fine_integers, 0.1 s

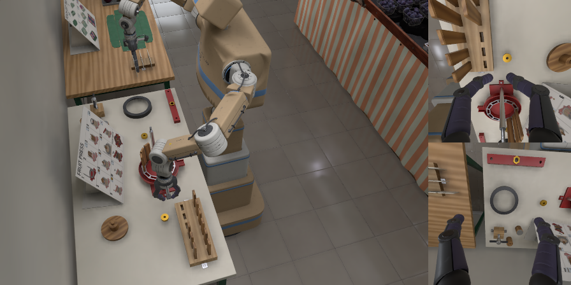R 380 -349 314, 0 0 -100, 0 100 0, 126, tips 0 -74 146, 0 74 147. L 388 432 187, 0 -1 -100, 100 -1 0, 24, tips 0 20 146, 0 -20 147. Base. Camera 456 1266 1537, -20 -61 -77, -96 29 1
37971,-34931,31408,-4,-31398,10,12610,0,-7440,14612,0,7366,14673,38762,43222,18727,22287,22120,-109,2361,0,2027,14578,0,-1994,14664,0,0,0

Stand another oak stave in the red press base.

37968,-34905,31425,-5,-31394,23,12610,0,-7436,14613,0,7360,14675,36449,48236,18369,22320,22153,-102,2327,0,2009,14573,0,-1977,14666,16,-10,-1
